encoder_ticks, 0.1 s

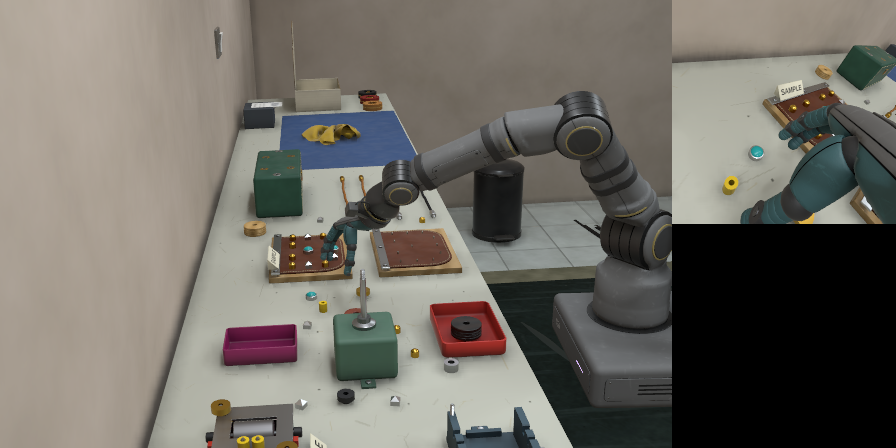R joints -36 29 -46 97 -7 27 74, 595 -60 96, 31 17 -94, 48 -88 0, 71, tips 12 -3 104, 20 81 105, 5 81 105. Torso joints 458. Base. Camera 544 1305 691, 3 -93 -35, -100 -2 -4
1634,2378,1522,3155,1971,2356,2891,71,12,-3,104,20,81,105,5,81,105,458,0,0,2048

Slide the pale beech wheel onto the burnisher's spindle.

1782,2486,1596,2983,2060,2360,2873,70,12,-3,104,20,81,105,5,81,105,458,0,0,2048
